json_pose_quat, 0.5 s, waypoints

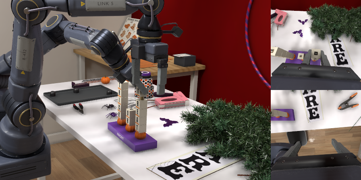R 321 -501 302, 0 0 -100, 0 -100 0, 110. L 453 -278 216, 64 -6 -77, -9 -100 0, 29. Base. Camera -254 -1316 571, 53 80 -27, 84 -54 3
{"right": {"position": [0.321, -0.501, 0.302], "rotation": [0.000, -1.000, 0.000, 0.001], "gripper": 0.110}, "left": {"position": [0.453, -0.278, 0.216], "rotation": [0.016, 0.939, -0.044, 0.342], "gripper": 0.029}, "base": [0.000, 0.000, 0.000]}

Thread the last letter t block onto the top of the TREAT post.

{"right": {"rotation": [0.000, -1.000, 0.000, 0.000]}, "left": {"position": [0.452, -0.279, 0.202], "rotation": [0.016, 0.939, -0.044, 0.341], "gripper": 0.024}}
